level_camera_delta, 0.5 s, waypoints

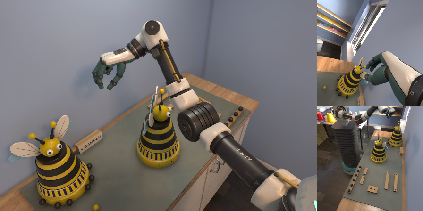R -180 440 648, -39 89 -25, -83 -45 -32, 14, tips 15 32 125, 24 61 125, 6 61 125, -10 40 66, -22 39 60. Base. Camera 928, -1 63 77, 100 1 0

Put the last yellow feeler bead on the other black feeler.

R499500500500500500501t500500500i500500500m500500500r500500500l500500500 B551579447
